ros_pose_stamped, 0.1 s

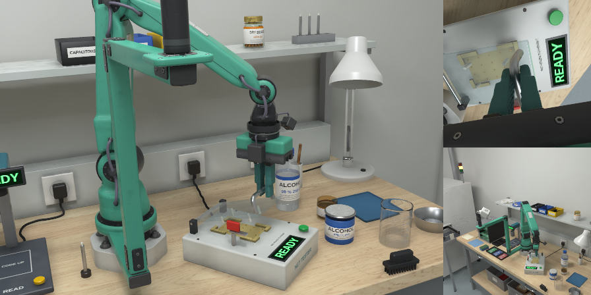R 276 -151 159, 1 0 -100, 57 -82 1, 10. Camera -176 -1009 560, 36 88 -30, 92 -39 -4
pose: {position: {x: 0.2758, y: -0.1513, z: 0.1588}, orientation: {x: 0.954, y: 0.298, z: 0.003, w: 0.004}}
gripper: {position: 0.0097}

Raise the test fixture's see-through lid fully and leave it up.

pose: {position: {x: 0.2557, y: -0.1216, z: 0.1990}, orientation: {x: 0.954, y: 0.300, z: -0.001, w: 0.000}}
gripper: {position: 0.0000}
